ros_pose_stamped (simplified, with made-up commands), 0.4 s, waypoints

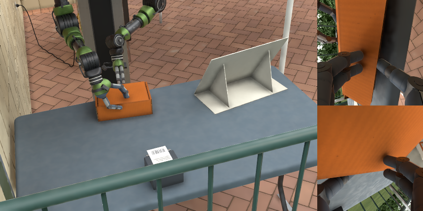R 612 -5 827, 8 71 -70, -58 60 54, 41, tips 0 -30 145, 12 28 147, -12 28 146. L 408 19 789, 91 -6 -40, -40 2 -92, 19, tips 0 17 145, 12 -19 146, -12 -18 146. Base. Camera 2191 -147 1876, -81 16 -57, 23 97 -5
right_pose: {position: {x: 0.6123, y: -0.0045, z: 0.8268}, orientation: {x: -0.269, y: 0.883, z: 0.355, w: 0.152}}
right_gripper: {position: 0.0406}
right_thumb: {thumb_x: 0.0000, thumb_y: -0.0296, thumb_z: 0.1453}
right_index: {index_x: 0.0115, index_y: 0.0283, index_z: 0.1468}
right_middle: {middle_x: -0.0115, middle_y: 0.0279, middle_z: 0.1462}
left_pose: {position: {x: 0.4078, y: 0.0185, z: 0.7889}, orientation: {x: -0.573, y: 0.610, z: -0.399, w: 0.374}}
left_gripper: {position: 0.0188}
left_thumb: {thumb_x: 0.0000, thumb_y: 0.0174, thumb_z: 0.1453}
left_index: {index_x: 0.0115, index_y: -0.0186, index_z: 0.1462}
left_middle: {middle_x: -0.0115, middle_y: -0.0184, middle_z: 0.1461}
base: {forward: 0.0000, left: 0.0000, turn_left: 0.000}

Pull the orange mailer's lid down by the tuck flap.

right_pose: {position: {x: 0.6122, y: -0.0062, z: 0.8305}, orientation: {x: -0.289, y: 0.876, z: 0.377, w: 0.082}}
right_gripper: {position: 0.0288}
right_thumb: {thumb_x: 0.0000, thumb_y: -0.0265, thumb_z: 0.1453}
right_index: {index_x: 0.0115, index_y: 0.0274, index_z: 0.1463}
right_middle: {middle_x: -0.0115, middle_y: 0.0283, middle_z: 0.1462}
left_pose: {position: {x: 0.4249, y: 0.0162, z: 0.8015}, orientation: {x: -0.546, y: 0.578, z: -0.441, w: 0.417}}
left_gripper: {position: 0.0000}
left_thumb: {thumb_x: 0.0000, thumb_y: 0.0027, thumb_z: 0.1392}
left_index: {index_x: 0.0115, index_y: -0.0050, index_z: 0.1421}
left_middle: {middle_x: -0.0115, middle_y: -0.0048, middle_z: 0.1420}
base: {forward: -0.0001, left: 0.0000, turn_left: 0.000}
